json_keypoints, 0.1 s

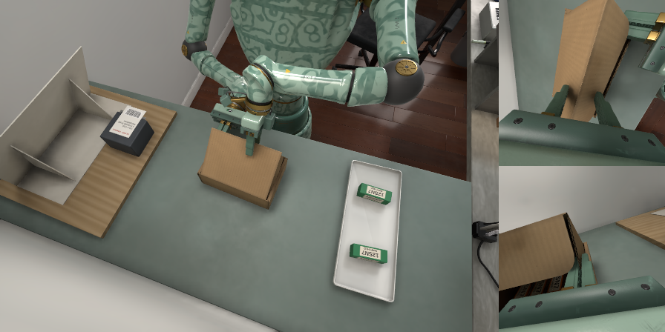R 475 -96 100, 99 -7 -15, -8 -100 -5, 3. L 480 29 161, 36 0 -93, -93 2 -36, 49. Base. Camera 832 174 820, -39 -18 -90, -35 94 -4
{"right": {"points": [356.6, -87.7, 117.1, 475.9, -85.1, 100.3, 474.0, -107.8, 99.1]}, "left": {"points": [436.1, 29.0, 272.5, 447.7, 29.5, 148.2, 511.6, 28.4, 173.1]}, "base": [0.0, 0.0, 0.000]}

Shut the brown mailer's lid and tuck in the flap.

{"right": {"points": [354.5, -87.0, 119.6, 473.7, -82.2, 102.1, 472.0, -106.1, 100.5]}, "left": {"points": [426.8, 29.1, 256.6, 463.7, 29.3, 138.6, 514.9, 29.2, 169.7]}, "base": [-0.1, 0.2, 0.000]}
